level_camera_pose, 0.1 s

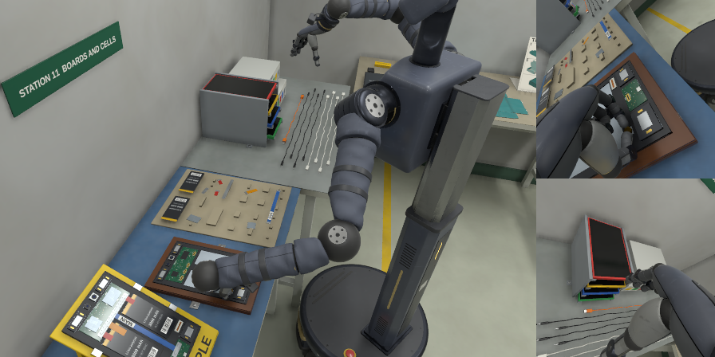R 156 529 1401, 0 100 0, -67 0 74, 96, tips 15 -12 123, 21 106 124, 4 106 125, -13 107 122, -28 104 102. L -64 941 704, 1 100 3, -24 3 -97, 1, tips 18 -34 106, 19 -56 108, 6 -45 62, -10 -43 56, -22 -42 51. Base. Camera 957, 3 61 79, 100 -5 0
R539632600500600500433500574096t500500500i500500500m500500500r500500500l500500500 L484735426501600503476503403001t500500500i500500500m500500500r500500500l500500500 B500500500

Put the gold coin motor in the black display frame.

L484735426501600503476503403000t500497499i501502499m500501501l501501501
